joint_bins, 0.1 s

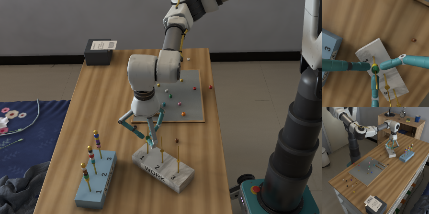R joints 67 14 -86 92 67 -89 -88, 551 58 889, 0 1 -100, -97 26 0, 21, tips 0 -17 168, 15 8 168, -15 8 168. Torso joints 460. Base. Camera 552 836 1729, -4 -75 -66, -100 9 -4

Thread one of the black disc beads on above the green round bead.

128 128 128 128 128 128 128 35 128 128 128 128 128 128 128 128 128 128 128 128 128
